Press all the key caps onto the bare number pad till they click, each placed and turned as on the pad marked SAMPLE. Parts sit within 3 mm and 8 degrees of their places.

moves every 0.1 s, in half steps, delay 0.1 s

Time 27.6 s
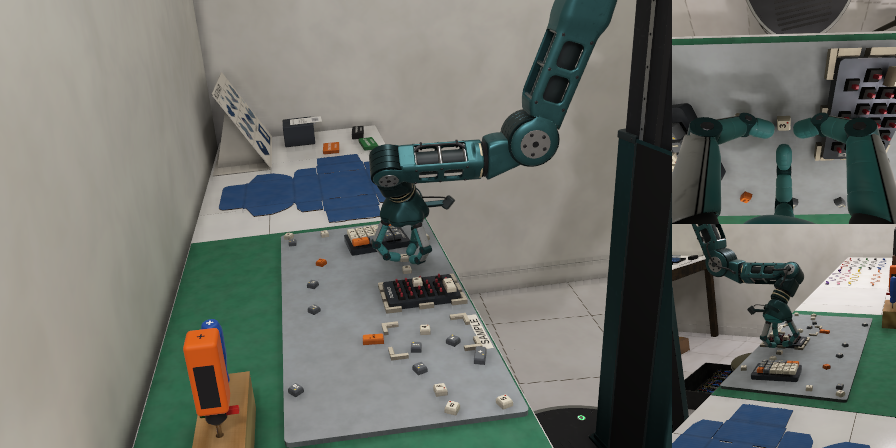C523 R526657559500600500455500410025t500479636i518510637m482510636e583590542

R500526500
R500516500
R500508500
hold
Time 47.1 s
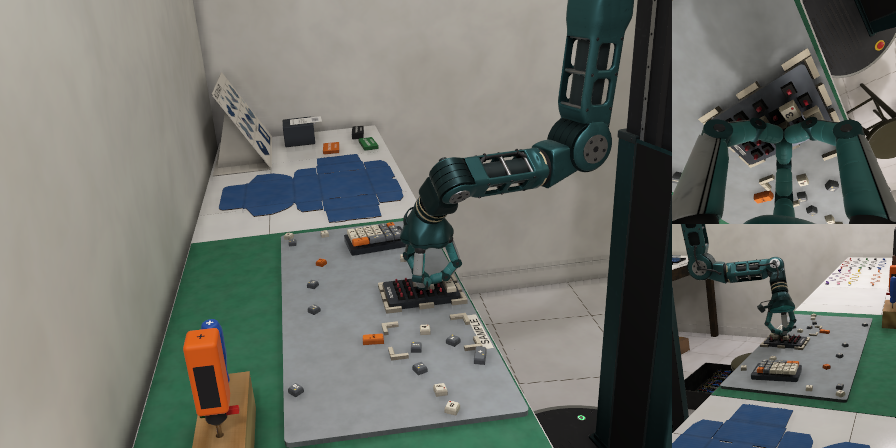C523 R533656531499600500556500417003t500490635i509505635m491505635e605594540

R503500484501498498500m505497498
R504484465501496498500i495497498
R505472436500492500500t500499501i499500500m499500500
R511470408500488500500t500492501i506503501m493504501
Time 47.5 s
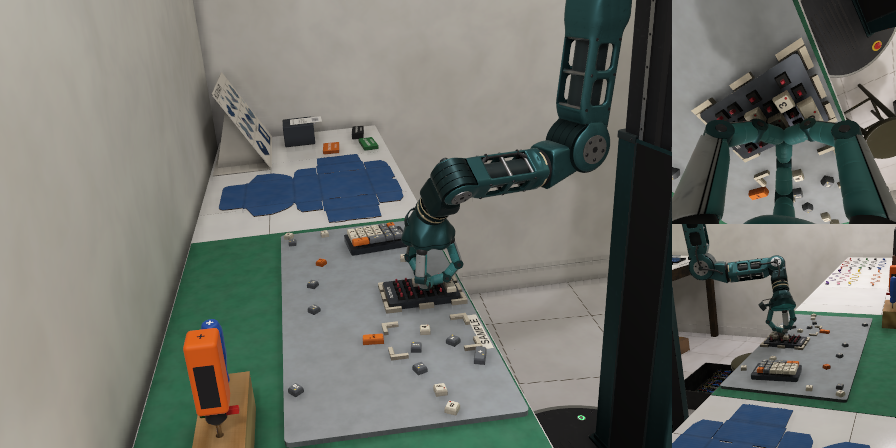C523 R534654527500600500557500418000t500492634i507504634m494504634e604594540

R514476386498484499500t500488502i510506502m489506502
R516484376499482497500i510506502m490506503
R514494382498484499500m493504502
R512502398498486499500
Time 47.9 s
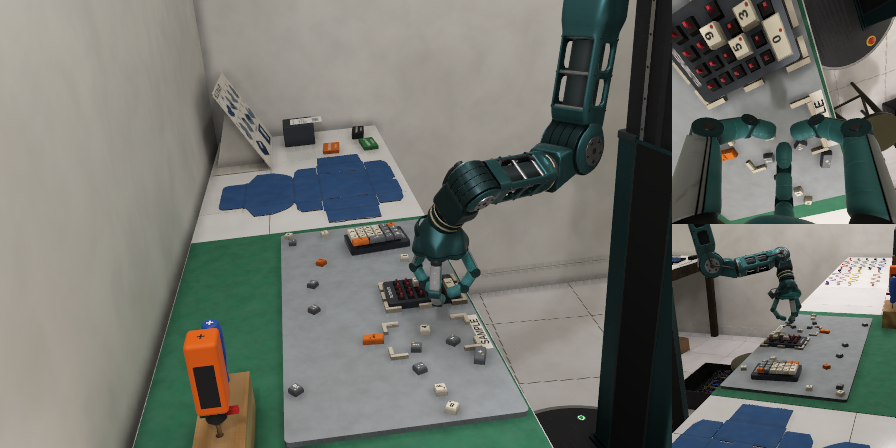C523 R537649503500600500566500425021t500480636i516509636m484509636e600593534

R508510429498490499500
R505514455
R503512480
R500508494
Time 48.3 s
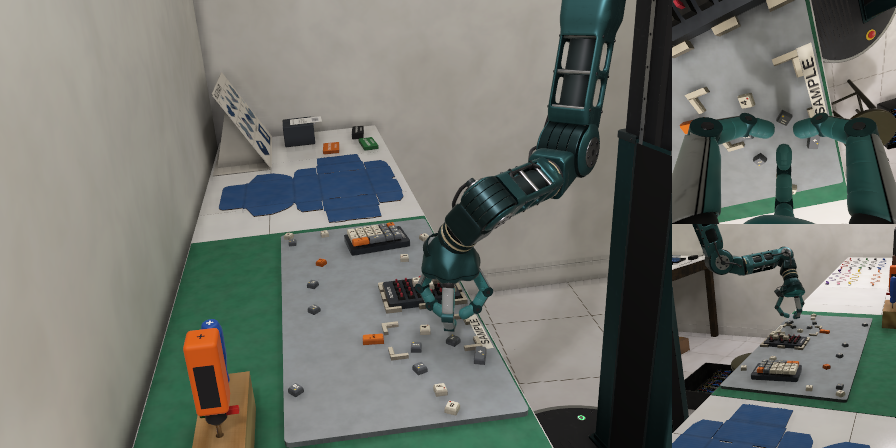C523 R538652490500600500570500429025t500479636i518510637m482511637e596591526

R500504500
hold
hold
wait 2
R500522500500498500500
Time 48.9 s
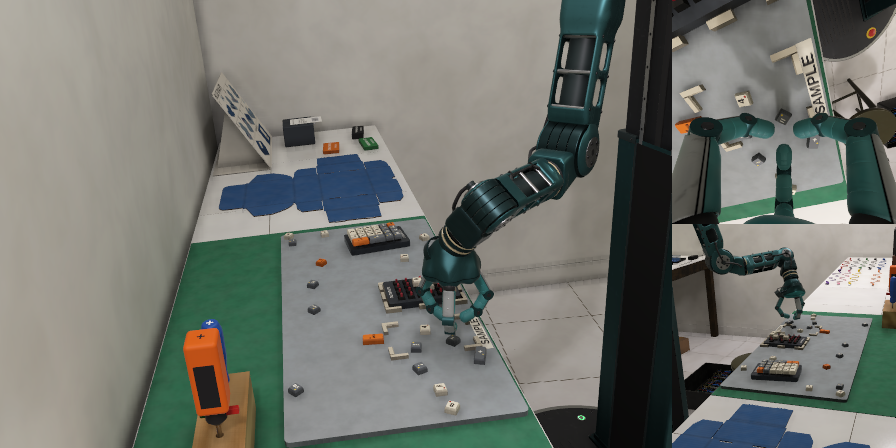C523 R538652489500600500570500429025t500479636i518510637m482511637e595591526

R500540500
R500544500500498500500
R501534498
R501522498
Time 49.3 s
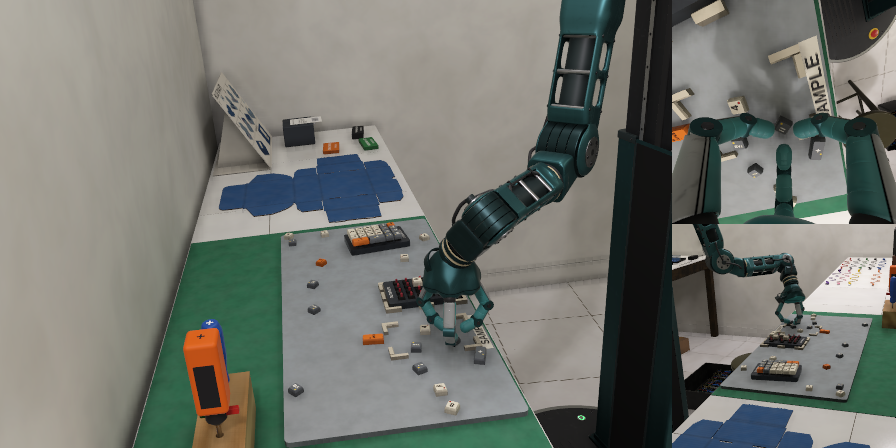C523 R538659489500600500571500430025t500479636i518510637m482511637e595591525

R500510500500500500500
R500504500
hold
hold
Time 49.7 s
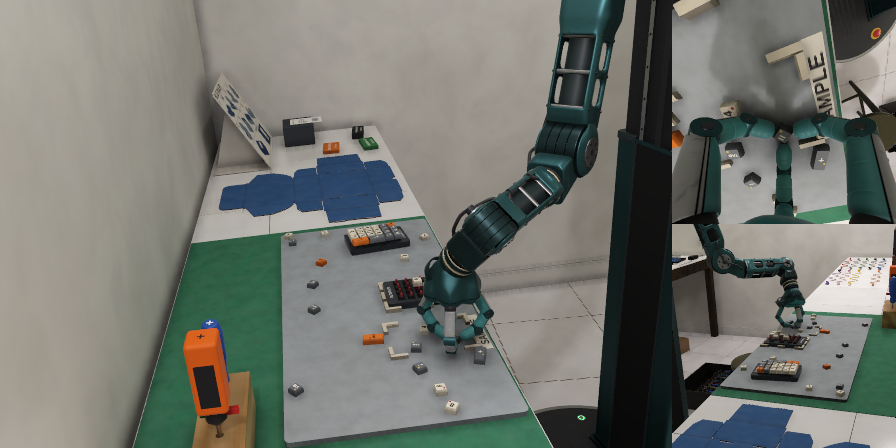C523 R539662489500600500571500430025t500479636i518510637m482511637e595591525

Rt500504500i497498500m503498500
Rt500506500i495497500m505497500
hold
Rt500504500i495497500m505497500
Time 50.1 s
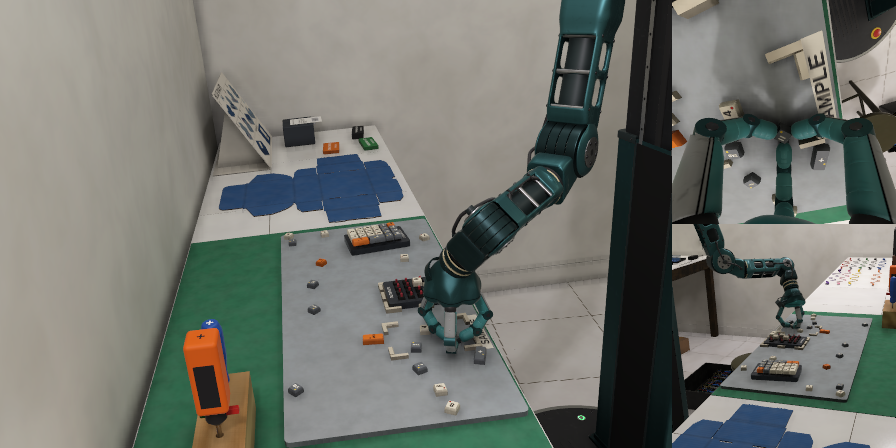C523 R538662489500600500571500430018t500483637i515509637m485509637e595591525

Rt500500499i498499498m502499498
Rt500502497i495497496m504498496
Rm505497496
Rt500503498
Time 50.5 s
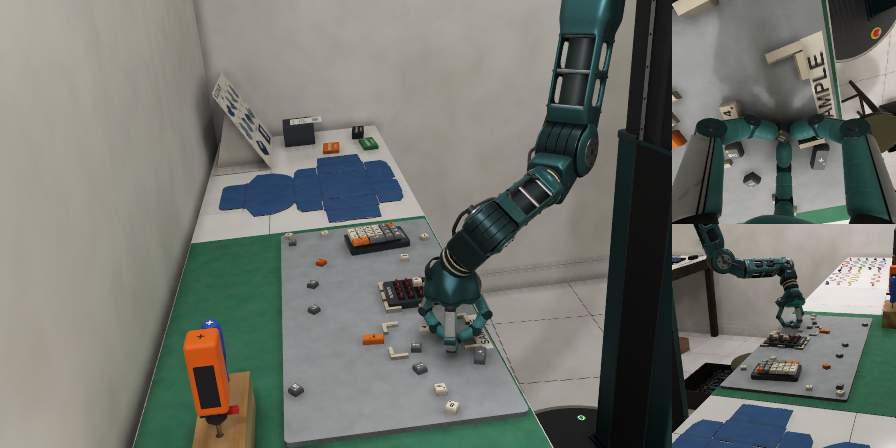C523 R539662489500600500571500430017t500484636i515508637m485508637e595591525

hold
hold
R496486505500502500500
R493470514500506500500
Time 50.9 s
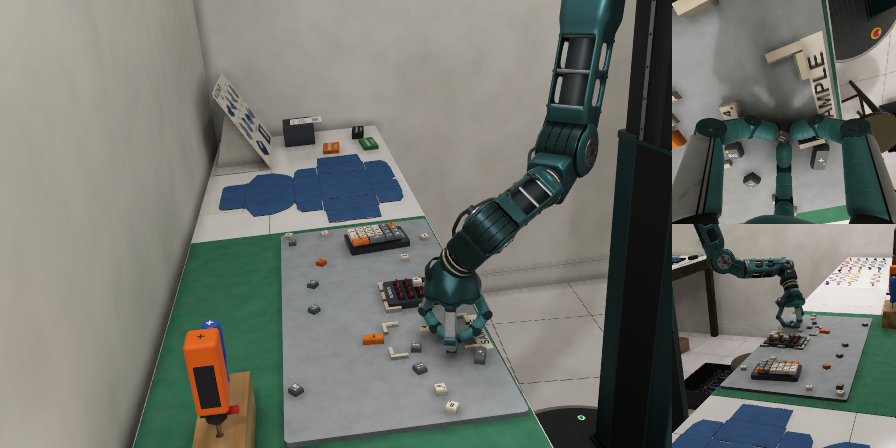C523 R539662489500600500571500430017t500484636i515508637m485508637e595591525

R483456536500518500500
R474452563500528500500
R463456589500540500500i494496496
R454466607503548499500t500503498i493496495m506496496
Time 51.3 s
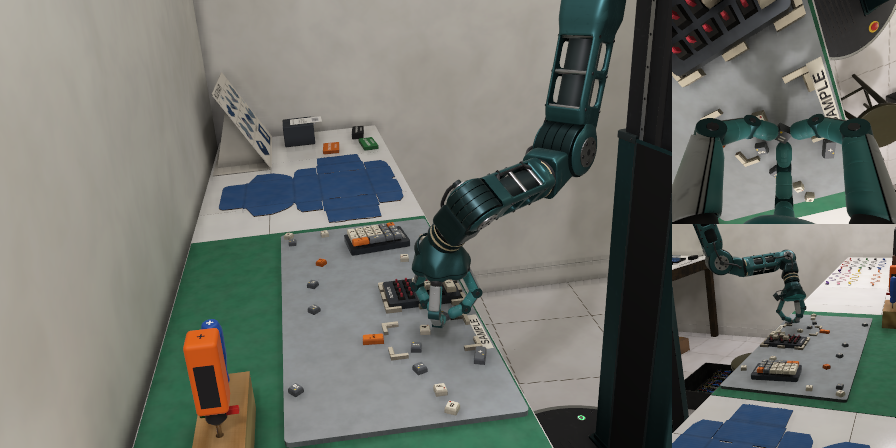C523 R534653499500600499560500420017t500484636i515508637m485508637e595591528

R449476616503552499500t500504498m507496495
R448484613502552501500i492495495
R453494604502548501500
R460502590502540501500
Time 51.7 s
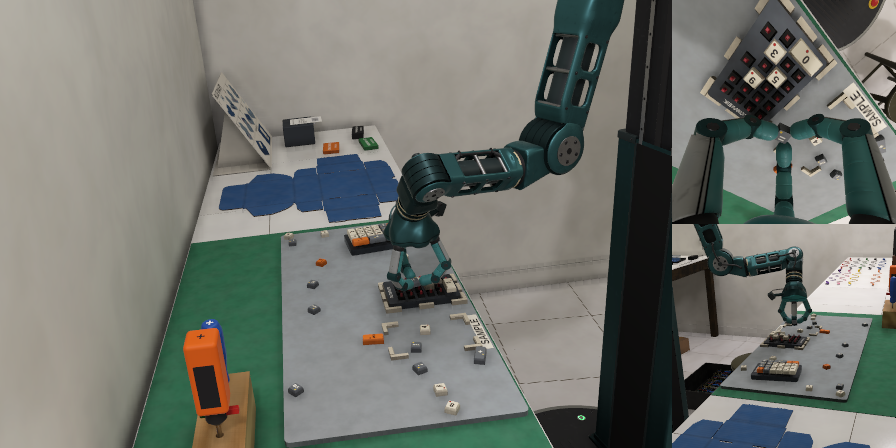C523 R524648522500600500528499404017t500484636i515508637m485508637e590591532

R471508564502528501500i492495494
R482512538502518501500
R492510518502510501500t500503498i493496495m506496496
R497506508t500502499i494497496m505497497
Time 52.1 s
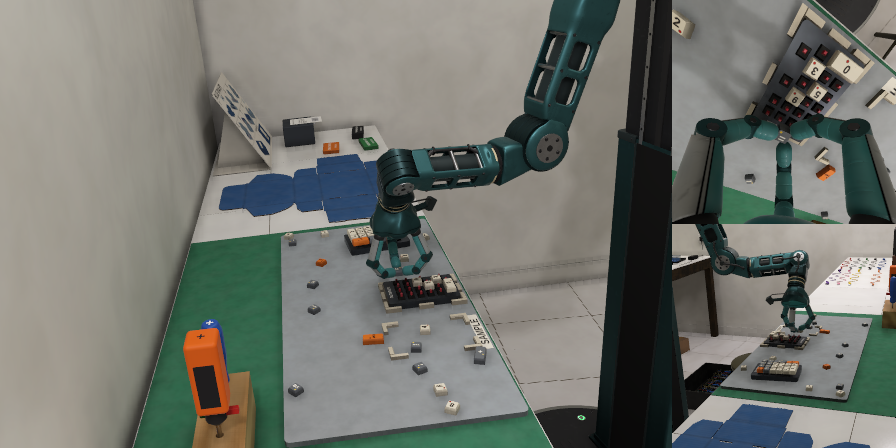C523 R519650534500600500509500400017t500484636i515508637m485508637e584590534

hold
hold
hold
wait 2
R500512500
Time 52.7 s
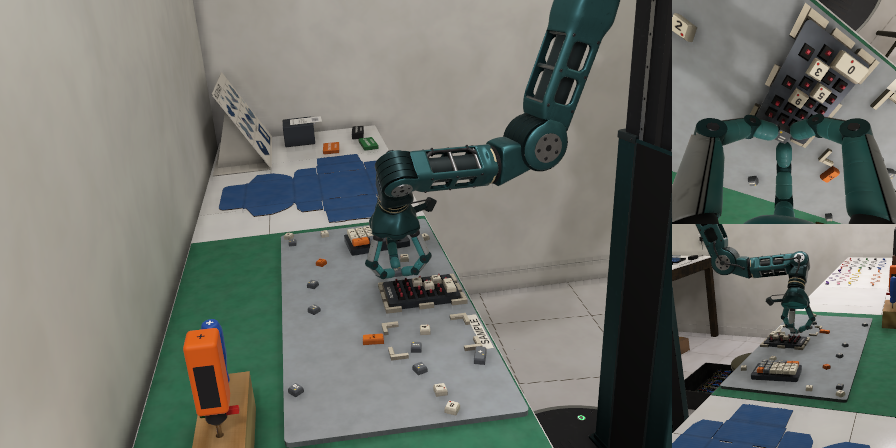C523 R519650534500600500508500400017t500484636i515508637m485508637e584590535

R500522500
R500528500
R500526500
R500518500
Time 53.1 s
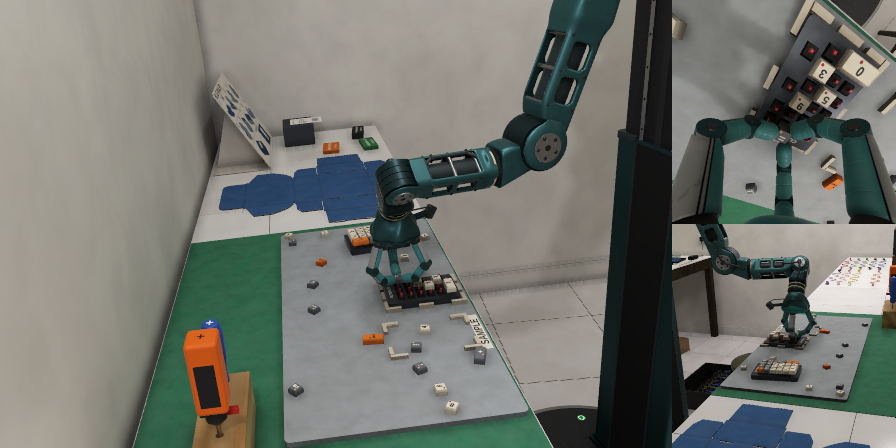C523 R519655534500600500508500400017t500484636i515508637m485508637e583589534

Ri496497497m504498497
Rt500501500i498499499m501499499
R500500500t500499500i501500500m499500500
Rt500498500i501501500m499501500
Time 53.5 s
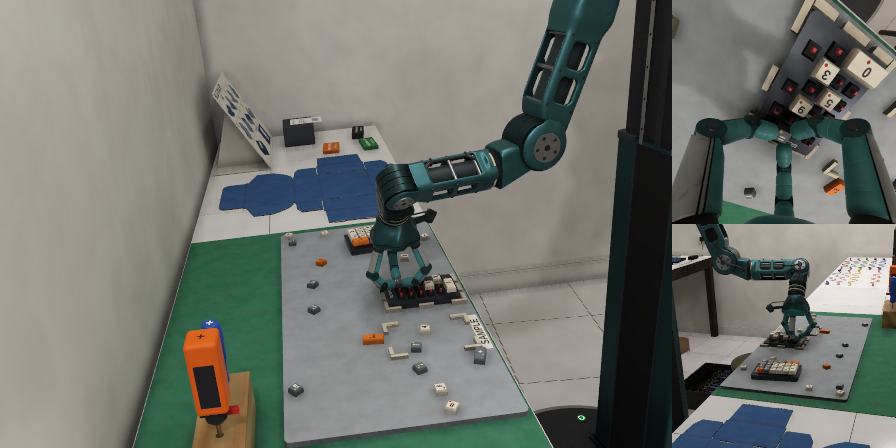C523 R519656534500600500509500400017t500483636i515508637m485509637e583589534

Rt500497500i502501500m498501500
Ri502501500m498501500
R500500500500498500500
Rt500499500
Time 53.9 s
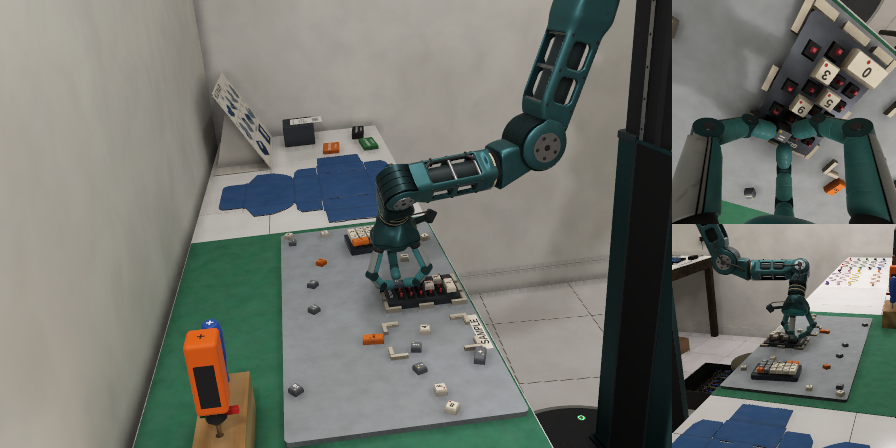C523 R519656534500600500509500400021t500481636i516509637m483510637e583589534

hold
R500492500
R500484500
R499484502
